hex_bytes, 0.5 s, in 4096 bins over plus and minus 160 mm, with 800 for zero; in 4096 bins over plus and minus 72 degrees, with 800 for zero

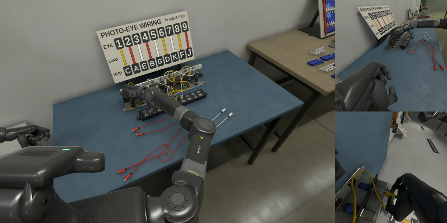R -261 657 771, -30 40 87, -95 -9 -28, 2, tips 17 34 106, 19 57 108, 7 46 62, -10 44 55, -22 42 50. L -562 622 402, 43 88 -18, -39 0 -92, 8, tips 17 -30 106, 18 -64 108, 6 -43 74, -10 -40 66, -21 -40 59. Base. Camera 785, -4 74 67, 100 6 0

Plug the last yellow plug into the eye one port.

81B8068147FA803813FFF8148837AF81B7967A0800800800800800800800800800800800800800800800E94800800800800800800800800800800800800800800800800800800
